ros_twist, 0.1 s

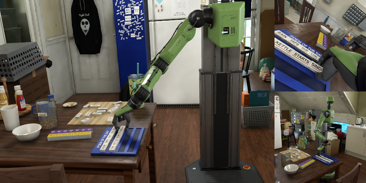R 381 -605 31, 1 -7 -100, -9 -99 7, 24, tips 14 28 124, 24 66 125, 6 67 125, -10 43 56. Base. Camera 1810 -369 653, -96 -9 -28, -8 99 -7

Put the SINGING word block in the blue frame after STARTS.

twist: {linear: {x: 0.000, y: 0.000, z: 0.000}, angular: {x: 0.00, y: 0.00, z: 0.00}}
gripper: {position: 0.028}
thumb: {thumb_x: 0.000, thumb_y: 0.000, thumb_z: 0.000}
index: {index_x: 0.000, index_y: 0.000, index_z: 0.000}
middle: {middle_x: 0.000, middle_y: 0.000, middle_z: 0.000}
ring: {ring_x: 0.000, ring_y: 0.000, ring_z: 0.000}
cmd_vel: {linear: {x: 0.000, y: 0.000}, angular: {z: 0.00}}
